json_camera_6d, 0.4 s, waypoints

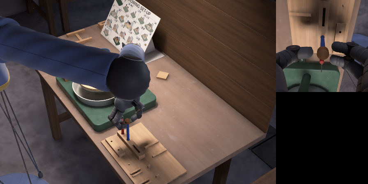R -43 132 1696, 0 76 65, -83 36 -42, 34, tips 0 -29 158, 15 28 160, -15 27 160. Base. Camera 2106, 0 -76 -65
{"arm": {"position": [-0.043, 0.132, 1.696], "rotation": [0.553, 0.541, -0.633, -0.833, 0.364, -0.417], "gripper": 0.034, "thumb": [0.000, -0.029, 0.158], "index": [0.015, 0.028, 0.160], "middle": [-0.015, 0.027, 0.160]}, "base": [0.000, 0.000, 0.000]}

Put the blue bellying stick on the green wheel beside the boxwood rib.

{"arm": {"position": [-0.043, 0.132, 1.696], "rotation": [0.560, 0.545, -0.623, -0.828, 0.370, -0.421], "gripper": 0.016, "thumb": [0.000, -0.023, 0.159], "index": [0.015, 0.022, 0.159], "middle": [-0.015, 0.022, 0.159]}, "base": [0.000, 0.000, 0.000]}
